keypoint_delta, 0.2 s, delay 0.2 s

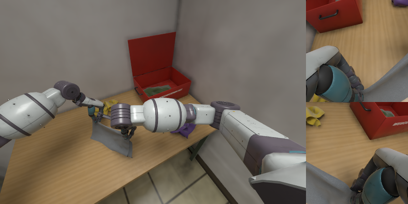R -144 600 338, -20 95 -24, 34 29 90, 0, tips 21 44 154, 31 61 155, 5 60 154. L -348 600 445, -10 95 -30, -58 -30 -76, 0, tips 22 -47 154, 29 -64 155, 7 -60 154. Base. Head -12 45. Camera 1546, 0 71 71, 100 0 0

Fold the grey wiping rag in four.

R521528535492493488491496487t504533487i498480491m501491495 L522527538493493487492495487t504468486i500522490m500509496 B500500500
